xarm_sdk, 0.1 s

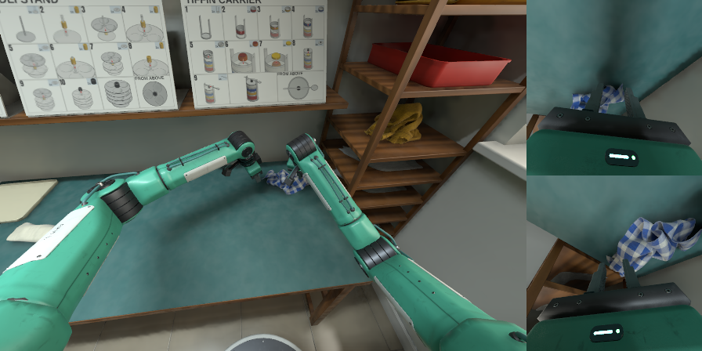R 689 -171 888, 34 -26 -90, 47 88 -8, 31. L 723 35 868, 31 -19 -93, 85 50 18, 40. Base. Head 0 42. Camera 140 0 1398, 74 0 -67, 0 -100 0
right.set_servo_cartesian([689.0, -170.6, 888.2, -174.8, 25.1, 154.2])
right.set_gripper_position(242)
left.set_servo_cartesian([722.5, 34.8, 868.1, 169.1, 18.1, 117.0])
left.set_gripper_position(311)
base.move(0.0, 0.0, 0.0)
head.move(0.0, 42.0)

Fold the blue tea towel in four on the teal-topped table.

right.set_servo_cartesian([705.1, -184.4, 883.2, -177.0, 25.6, 144.5])
left.set_servo_cartesian([737.2, 29.0, 864.9, 171.1, 18.3, 118.1])
